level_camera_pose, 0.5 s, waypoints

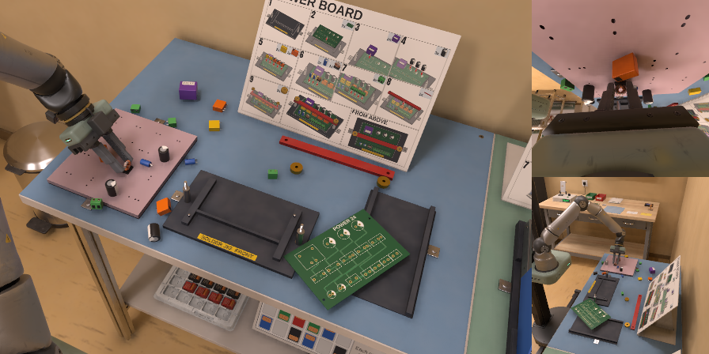R -258 740 660, 55 80 -24, 37 2 93, 21. Base. Camera 760, 4 76 65, 100 -6 0
R436685415555580476537502593021 B500500500

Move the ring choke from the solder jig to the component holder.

R436685415555580477538501593036
